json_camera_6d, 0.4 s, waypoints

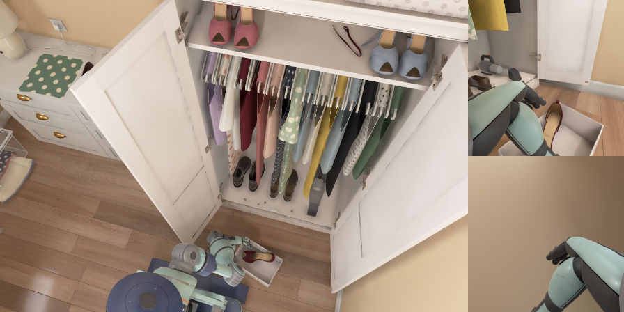R 100 1017 1301, 92 -39 3, 38 86 -34, 96, tips 15 -12 123, 21 106 124, 4 106 125, -13 107 122. L 53 583 2161, 42 79 46, -88 48 -2, 96, tips 15 12 123, 21 -103 125, 4 -106 125, -12 -107 122. Camera 2430, -5 -46 -89
{"right": {"position": [0.100, 1.017, 1.301], "rotation": [-0.109, -0.328, -0.938, 0.380, 0.859, -0.344], "gripper": 0.096, "thumb": [0.015, -0.012, 0.123], "index": [0.021, 0.106, 0.124], "middle": [0.004, 0.106, 0.125], "ring": [-0.013, 0.107, 0.122]}, "left": {"position": [0.053, 0.583, 2.161], "rotation": [0.236, 0.392, -0.889, -0.878, 0.478, -0.022], "gripper": 0.096, "thumb": [0.015, 0.012, 0.123], "index": [0.021, -0.103, 0.125], "middle": [0.004, -0.106, 0.125], "ring": [-0.012, -0.107, 0.122]}}

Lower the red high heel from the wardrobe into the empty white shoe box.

{"done": true}
